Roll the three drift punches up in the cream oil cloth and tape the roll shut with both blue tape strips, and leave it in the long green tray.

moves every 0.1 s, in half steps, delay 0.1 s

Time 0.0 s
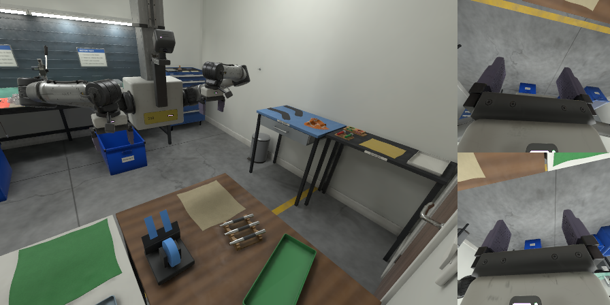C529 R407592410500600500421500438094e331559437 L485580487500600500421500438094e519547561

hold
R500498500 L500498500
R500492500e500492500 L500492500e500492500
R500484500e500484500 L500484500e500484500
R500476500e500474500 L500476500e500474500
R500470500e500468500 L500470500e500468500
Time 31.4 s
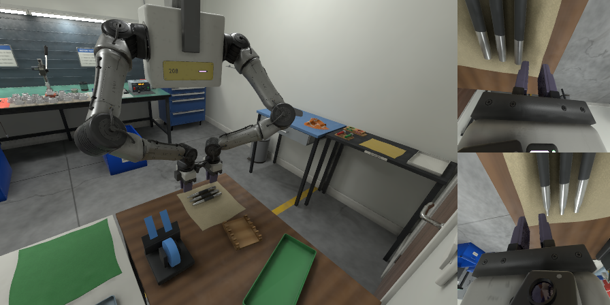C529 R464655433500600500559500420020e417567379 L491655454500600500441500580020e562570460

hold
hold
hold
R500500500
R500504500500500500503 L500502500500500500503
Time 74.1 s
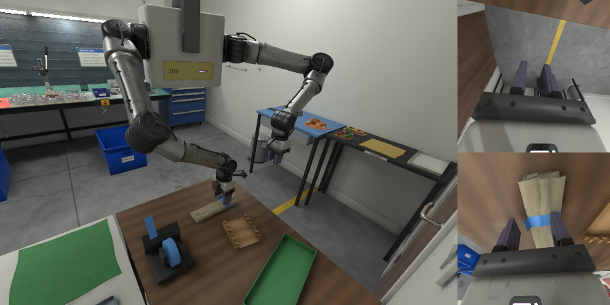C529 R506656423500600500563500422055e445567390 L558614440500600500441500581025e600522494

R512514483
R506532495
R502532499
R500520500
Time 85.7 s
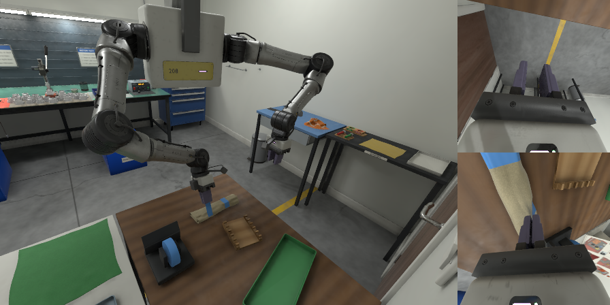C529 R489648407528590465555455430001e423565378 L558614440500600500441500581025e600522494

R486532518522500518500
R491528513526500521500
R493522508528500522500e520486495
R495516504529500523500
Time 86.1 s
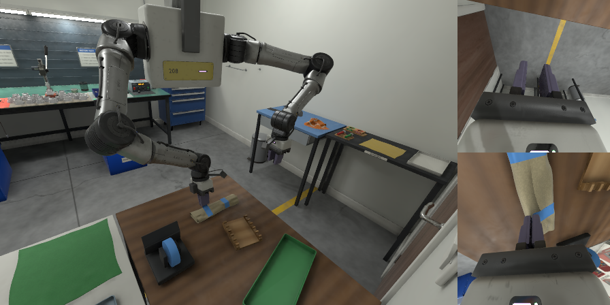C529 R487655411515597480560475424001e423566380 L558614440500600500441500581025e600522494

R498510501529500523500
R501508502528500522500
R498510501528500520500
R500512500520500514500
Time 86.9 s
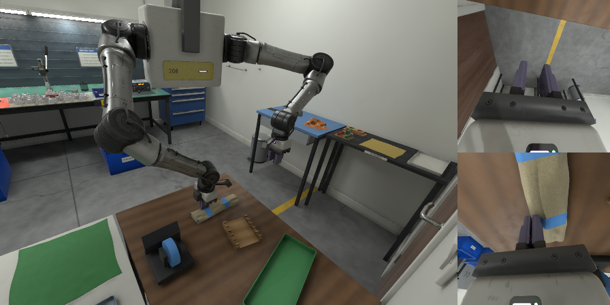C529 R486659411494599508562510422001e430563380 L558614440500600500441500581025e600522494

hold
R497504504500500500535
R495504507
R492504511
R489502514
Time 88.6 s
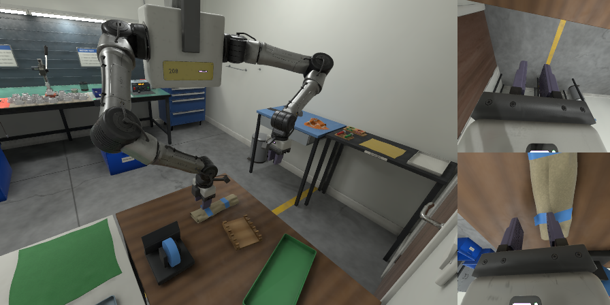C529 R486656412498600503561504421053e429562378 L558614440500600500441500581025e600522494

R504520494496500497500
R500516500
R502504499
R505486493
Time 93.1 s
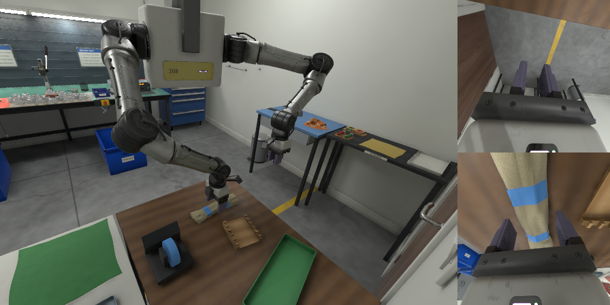C529 R499659414500600500561500421072e439566385 L558614440500600500441500581025e600522494

R499522498
R500508500
hold
hold
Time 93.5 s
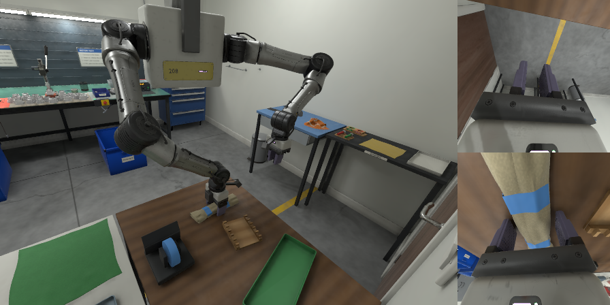C529 R499662414500600500561500421072e439567386 L558614440500600500441500581025e600522494

R500500500500500500492
hold
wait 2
R500500500500500500492
R500500500500500500492
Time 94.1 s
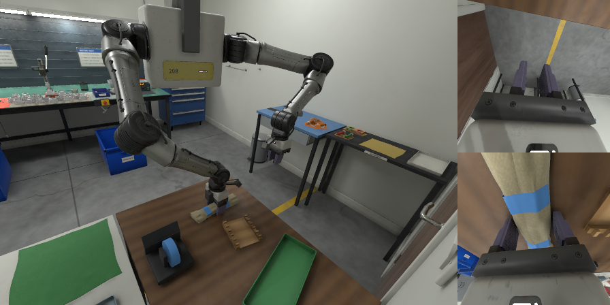C529 R499662414500600500561500421060e439567386 L558614440500600500441500581025e600522494

R500500500500500500492
R500500500500500500492
R500500500500500500492
R500500500500500500492
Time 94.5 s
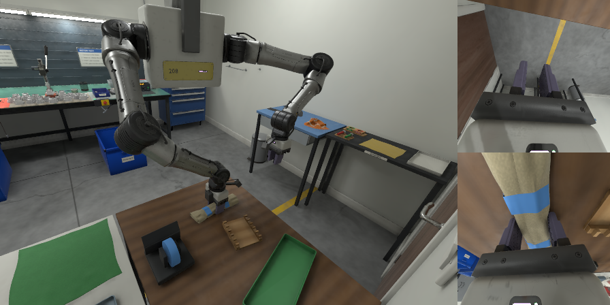C529 R499662414500600500562500421046e439567386 L558614440500600500441500581025e600522494

hold
hold
R500498500500500500492
hold
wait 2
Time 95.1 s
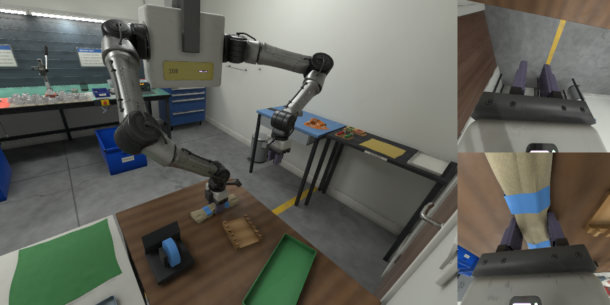C529 R498662414500600500562500421045e439567386 L558614440500600500441500581025e600522494

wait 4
R502480499
R502460499
R501442497e498464472
R499432498e496460469
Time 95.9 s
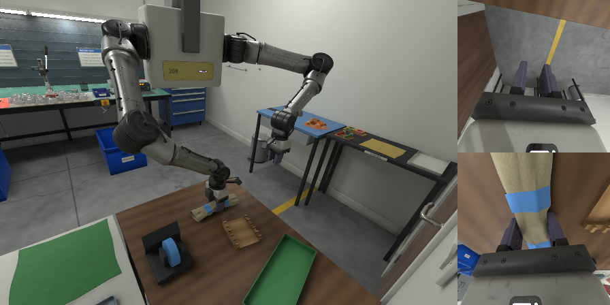C529 R499657414500600500562500421045e438563383 L558614440500600500441500581025e600522494

R499430498e495462471
R500440500e496468478
R502464499e500480487
R500486500e502494495
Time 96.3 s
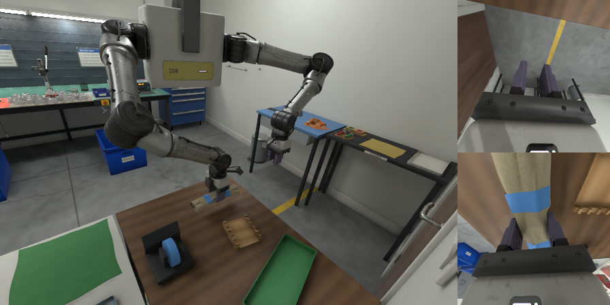C529 R498645414500600500562500421045e437557379 L558614440500600500441500581025e600522494

Re502500499
hold
R502498499
hold
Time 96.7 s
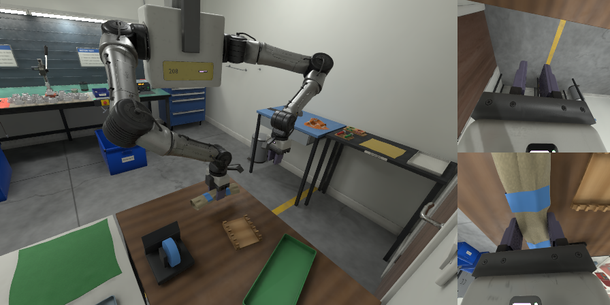C529 R498644414500600500562500421045e437557378 L558614440500600500441500581025e600522494

R502500499
R502500499
hold
hold
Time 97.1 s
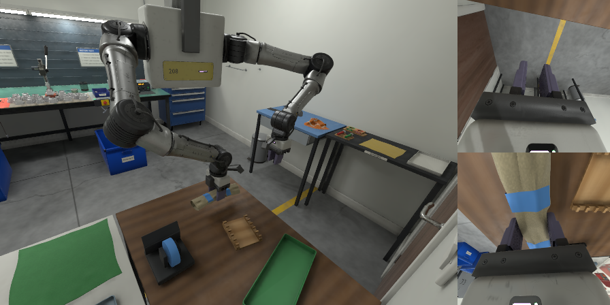C529 R499644414500600500562500421045e438557378 L558614440500600500441500581025e600523494

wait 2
B501500501
B503500502
B505501502
B506501502
B507501503
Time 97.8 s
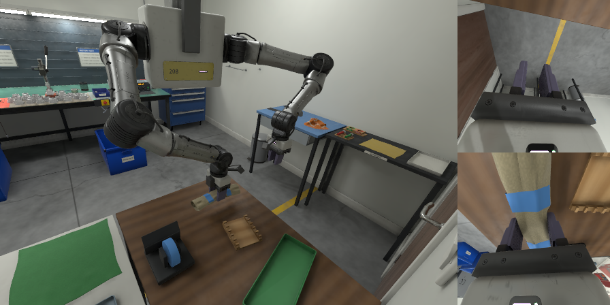C529 R499644413500600500562500421045e439557377 L559614439500600500440500580025e601523493

B509501504
B510502504
B510502505
R503498501 B510501505
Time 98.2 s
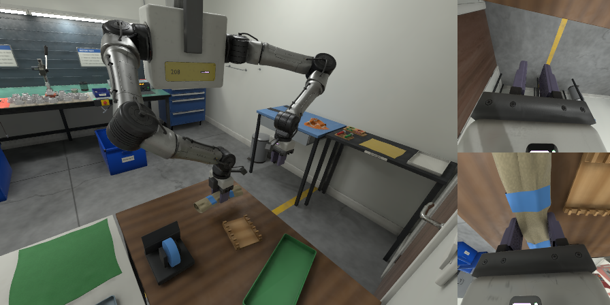C529 R503644411500600500563500422045e442557374 L562614438500600500440500580025e603523492

B510501505
B510502504
B509502504
B509501504
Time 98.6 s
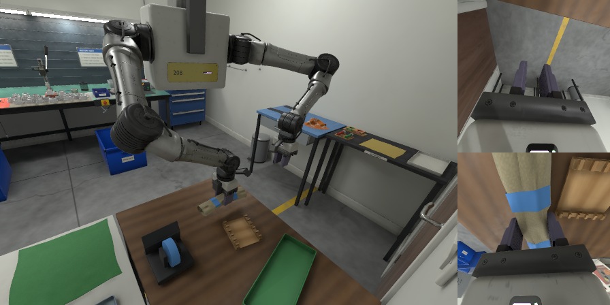C529 R507644408500600500564500423045e448557370 L566614436500600500438500579025e606523491

B508501503
B506501503
B504500502
B503500501
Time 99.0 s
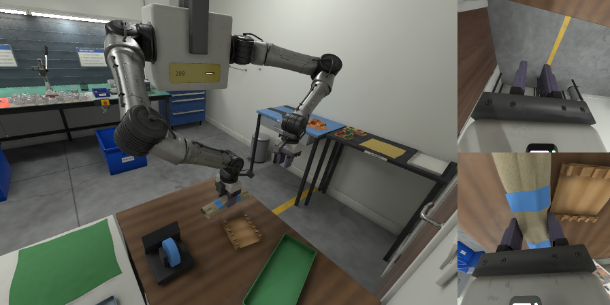C529 R510644406500600500565500424045e450557368 L568614434500600500438500578025e607523490

hold
B501500501
B502500501
B503501502
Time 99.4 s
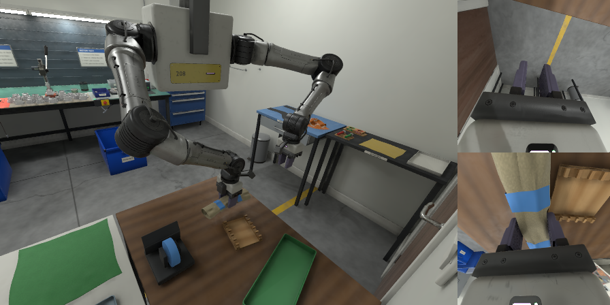C529 R510644406500600500565500424045e450557367 L569614434500600500437500578025e608523489

B505501502
B507500503
B508501503
B509502504
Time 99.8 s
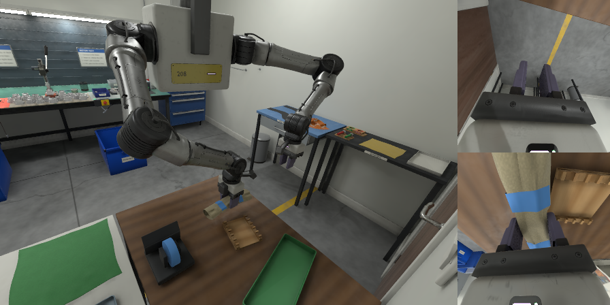C529 R512644404500600500565500424045e452557366 L570614433500600500437500578025e609523489

B510501504
B510501505
B510501505
B510501505
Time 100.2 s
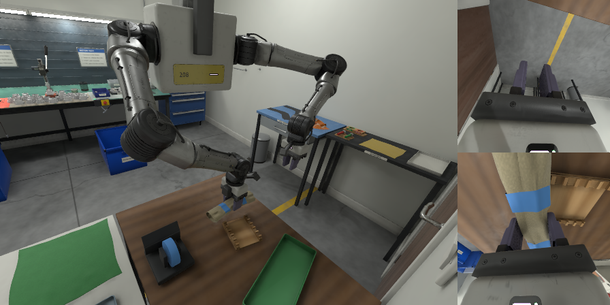C529 R515644401500600500566500425045e457557361 L573614431500600500436500577025e612523487

B510501504
B509501504
B509501504
B508501503
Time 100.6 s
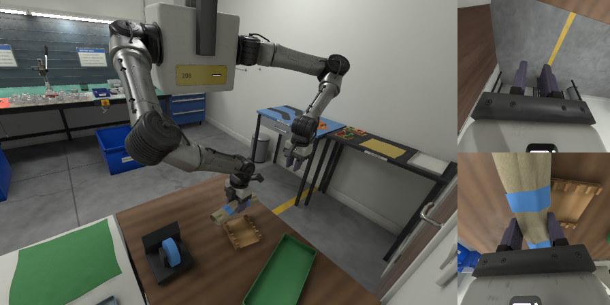C529 R519644399500600500567500426045e460557359 L576614429500600500435500576025e614523486

B506500502
B504500502
B502501501
hold
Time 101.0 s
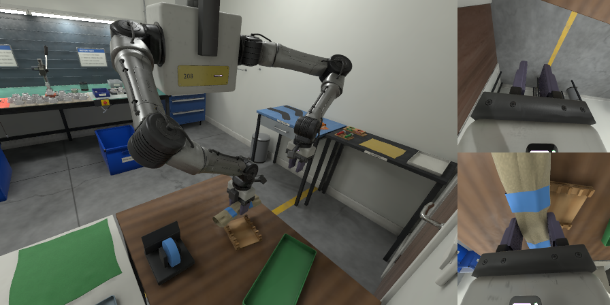C529 R521644397500600500568500426045e463557357 L578614428500600500434500575025e616523485

B501500501
B503500501
B504500502
B505500502
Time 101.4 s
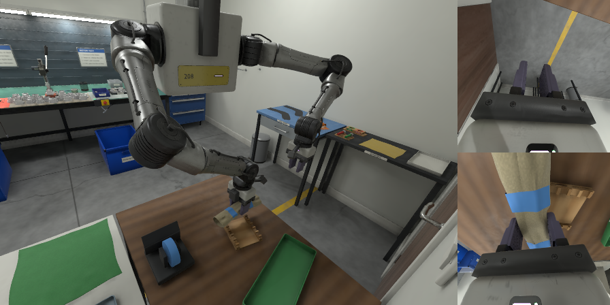C529 R521644397500600500568500427045e464557356 L578614428500600500434500575025e616523485

B507501503
B508501504
B509500504
B510500504
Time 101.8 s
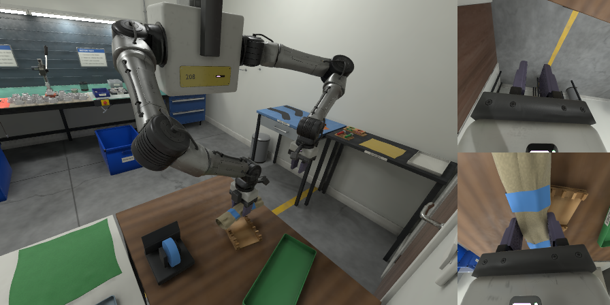C529 R525644395500600500569500427045e467557353 L581614426500600500433500575025e618523484

B511501504
B511501505
B510501505
B509501504
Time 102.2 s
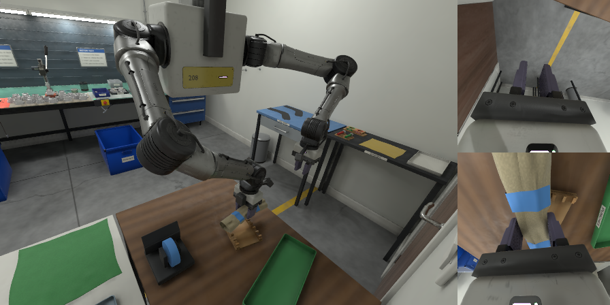C529 R528644392500600500570500428045e472557350 L585614424500600500432500574025e620523482

B509500504
B508500504
B507501503
B506501502
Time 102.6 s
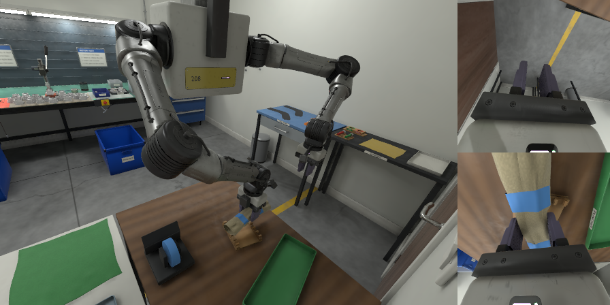C529 R531644390500600500570500429045e474557347 L587614422500600500432500573025e622523481

B504500502
B502500501
hold
B501500501
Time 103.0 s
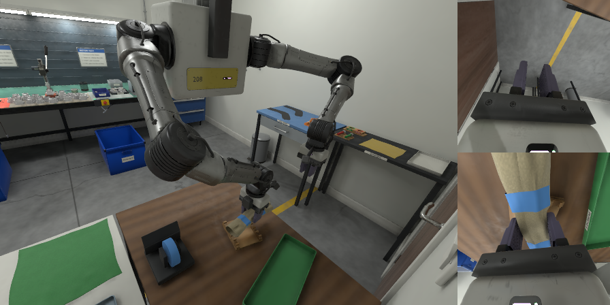C529 R532644389500600500571500429045e476557346 L588614422500600500431500573025e623523480

B503500501
B505500502
B506500503
B507500503
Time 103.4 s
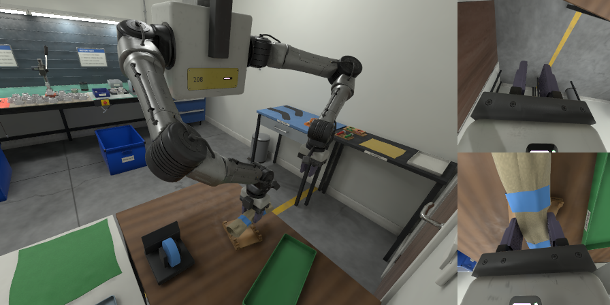C529 R533644388500600500571500430045e478557345 L589614421500600500431500572025e624523480

B508500503
B509501504
B510501505
B511500505
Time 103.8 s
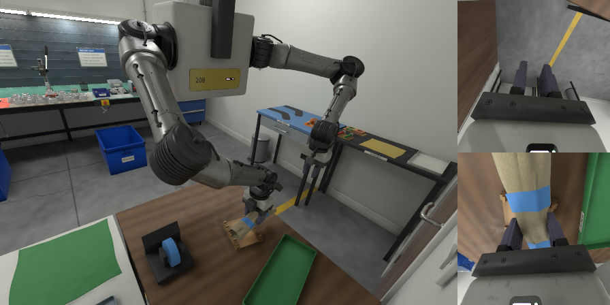C529 R536644386500600500572500430045e480557343 L591614420500600500430500572025e625523479

B511500504
B510500504
B509500504
B509500504
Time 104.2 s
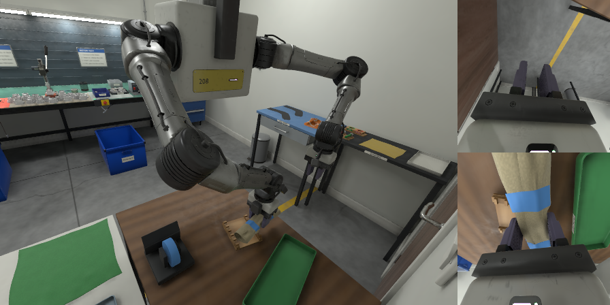C529 R540644383500600500573500431045e484557339 L595614418500600500429500571025e628523477

B508500504
B507500503
B505500502
B504500502
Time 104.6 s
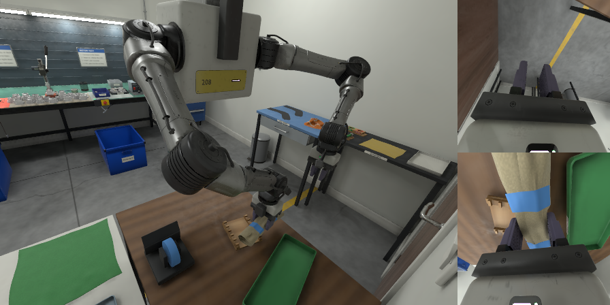C529 R543644381500600500573500432045e488557336 L597614416500600500429500570025e630523476

hold
hold
hold
R510496471500498500500
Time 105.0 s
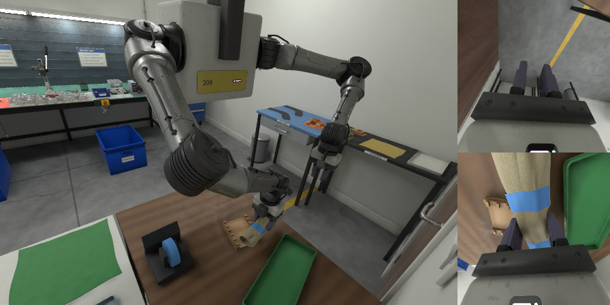C529 R543644381500600500574500432045e489557335 L598614416500600500428500570025e630523476

R522494440500494500500
R529492414500492500500
R533492408500492500500
R533494404499492498500
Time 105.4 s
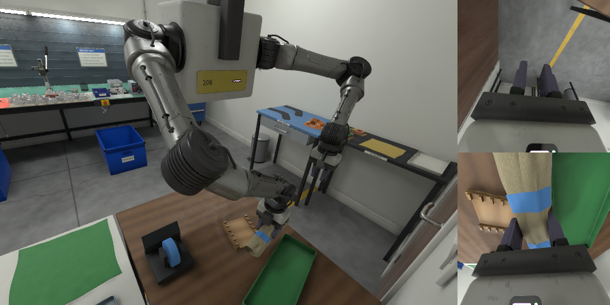C529 R547644370499600500576501435045e488555333 L598614416500600500428500570025e630523476

R533496404499492498500e503484492
R532502406500492500500e509490500
R531510418500492500500e513502509
R519530448e511520519
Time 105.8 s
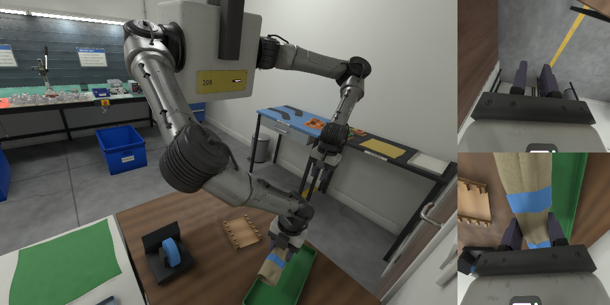C529 R554644350500600500580501440045e489552332 L598614416500600500428500570025e630522476

R507544479e512528525
R501534497
hold
hold
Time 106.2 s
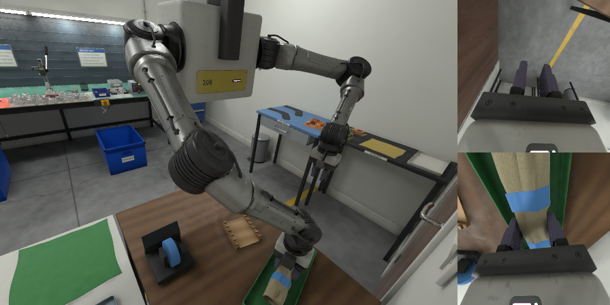C529 R556652343500600500581500441045e491557337 L598614416500600500428500570025e630522476

hold
hold
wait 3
R502494499
hold
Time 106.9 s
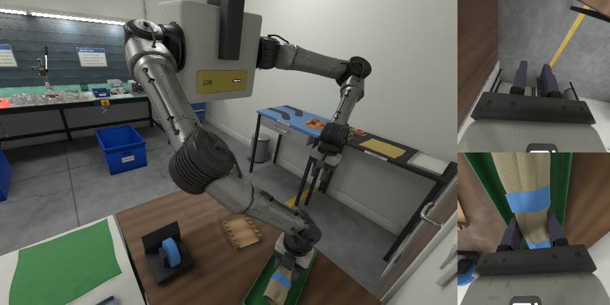C529 R556651343500600500581500441045e491557337 L598614416500600500428500570025e630522476

hold
hold
hold
R499512498
R499528498
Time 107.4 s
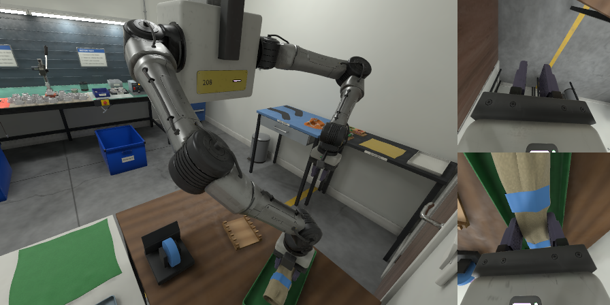C529 R556651343500600500581500441045e491556337 L598614416500600500428500570025e630522476

R500534500
R503530501
R502524499
R500518500
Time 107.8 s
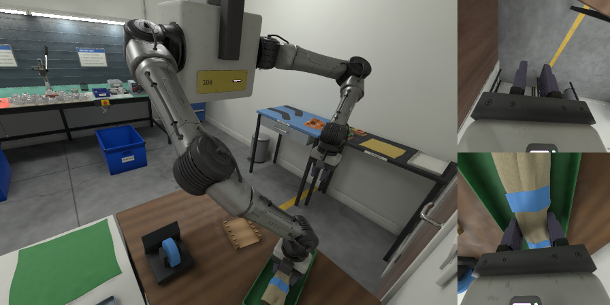C529 R556658343500600500581501441045e492561341 L598614416500600500428500570025e630522476

hold
hold
hold
hold
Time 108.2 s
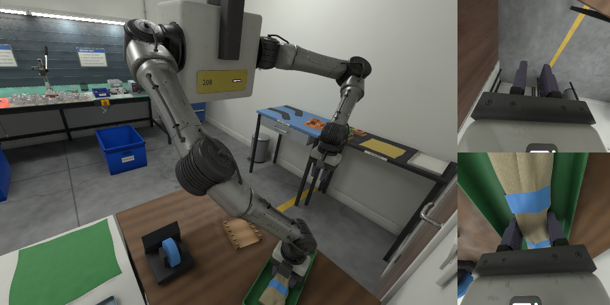C529 R556660343500600500581500441045e493563343 L598614416500600500428500570025e630522476

R499502498500500500521
hold
hold
hold
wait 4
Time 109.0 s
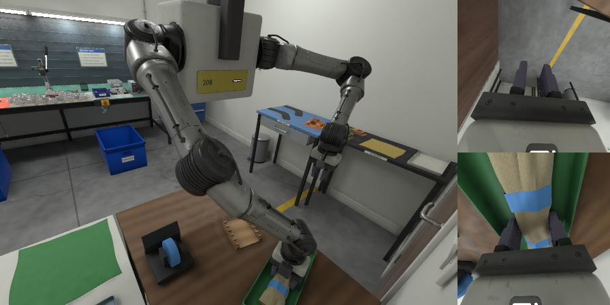C529 R556661343500600500581500441060e492563343 L598614416500600500428500570025e630522476

hold
hold
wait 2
R503492501
R503476501
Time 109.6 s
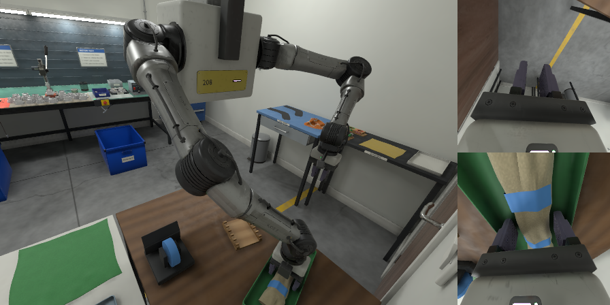C529 R556661343500600500581500441066e492563343 L598614416500600500428500570025e630522476

R502460499
R498448496e491462464
R498438501e492454461
R500424500
